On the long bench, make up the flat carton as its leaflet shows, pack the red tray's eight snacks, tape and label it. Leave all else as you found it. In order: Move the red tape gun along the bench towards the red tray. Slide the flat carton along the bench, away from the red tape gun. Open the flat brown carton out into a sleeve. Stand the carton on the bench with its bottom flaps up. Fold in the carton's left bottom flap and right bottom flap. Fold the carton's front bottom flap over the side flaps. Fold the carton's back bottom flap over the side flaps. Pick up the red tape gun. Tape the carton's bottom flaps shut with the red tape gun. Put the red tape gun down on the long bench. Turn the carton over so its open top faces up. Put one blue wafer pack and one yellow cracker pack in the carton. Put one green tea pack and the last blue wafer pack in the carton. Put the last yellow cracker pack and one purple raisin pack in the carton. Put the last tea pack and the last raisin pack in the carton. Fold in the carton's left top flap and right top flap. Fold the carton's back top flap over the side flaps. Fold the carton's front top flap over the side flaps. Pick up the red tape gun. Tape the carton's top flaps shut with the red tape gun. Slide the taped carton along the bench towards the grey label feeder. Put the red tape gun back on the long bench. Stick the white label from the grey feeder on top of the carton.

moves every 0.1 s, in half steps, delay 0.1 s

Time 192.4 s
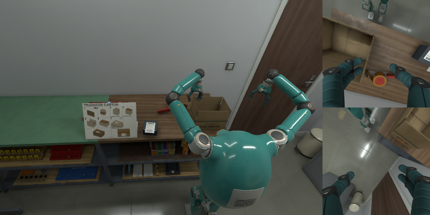C541 R699705509500600500436500577100t500441646i512558647m488558646e742677455 L575714518500600499406500467061t500540646i512461647m488461646e525675466

B501503502
L497500500 B502506504
B502510507
B502514510
B503517512
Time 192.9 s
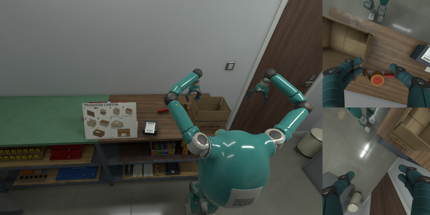C541 R694705511499600500435499576100t500441646i512558647m488558646e739677457 L569714518500600499406500465061t500540646i512461646m488461646e522675465

B504520514
R499500502 B505523516
B506525518
B506527520
B506530521
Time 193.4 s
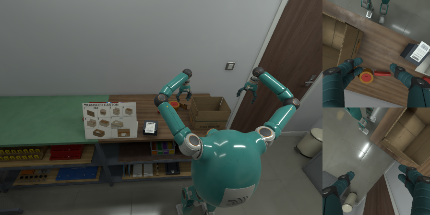C541 R674705516499600500430500572100t500441646i512558647m488558646e723677465 L549714516500600499409500459061t500540646i512461646m488461646e506675460

B506532523
B506534524
B507536525
B507537525
B507537526
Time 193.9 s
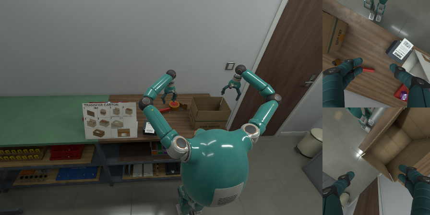C541 R644705522499600500424500565100t500441646i512558647m488558646e698677475 L520714510500600499413500451061t500540646i512461646m488461646e483675451

B507538527
B508538528
B508538528
B507538527
B507537526
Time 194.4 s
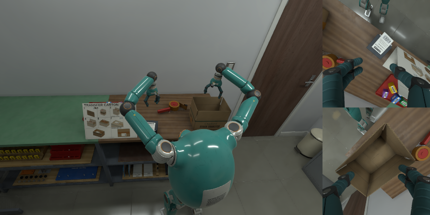C541 R609705525500600500418500557100t500441646i512558647m488558646e668677484 L487714500500600499418500442061t500540646i512461646m488461646e456675438

B507536526
B507535525
B507534524
B507533523
B506530521
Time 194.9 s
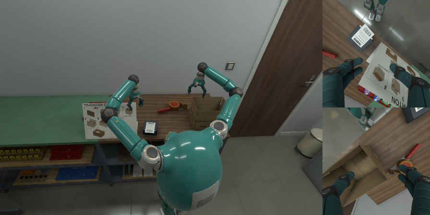C541 R576705525500600500412500548100t500441646i512558647m488558646e639677490 L457714488501600500424500435061t500540646i512461646m488461646e433675423

B505527519
R504500500500500500500 B505525518
B504522516
B504519514
B504516511
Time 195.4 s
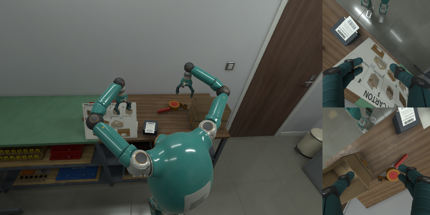C541 R553705523500600500409500542100t500441646i512558647m488558646e617677492 L437714478501600500429500429061t500540646i512461646m488461646e416675410

B503513509
B502510507
B501507505
hold
B502502502
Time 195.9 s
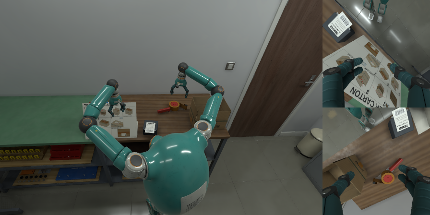C541 R544705521500600500408500539100t500441646i512558647m488558646e607677493 L429714473501600500431500427061t500540646i512461646m488461646e409675404

B505504504
B508509508
B512514513
B517518517
B520522520
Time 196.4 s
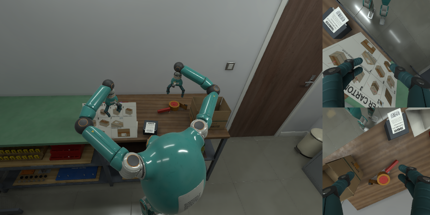C541 R534705523500600500407500537100t500441646i512558647m488558646e599677496 L421714471500600500433500425061t500540646i512461646m488461646e404675402

B523525523
B526528526
B528531529
B530533531
B532535533
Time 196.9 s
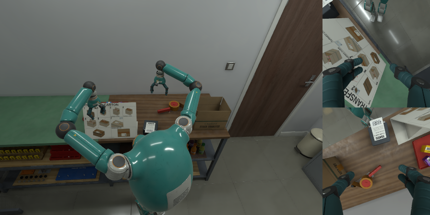C541 R500705526500600500404500527100t500441646i512558647m488558646e569677505 L392714464500600500441500419061t500540646i512461646m488461646e384675394

B533537535
B534538535
B534538535
B534538536
B534538536
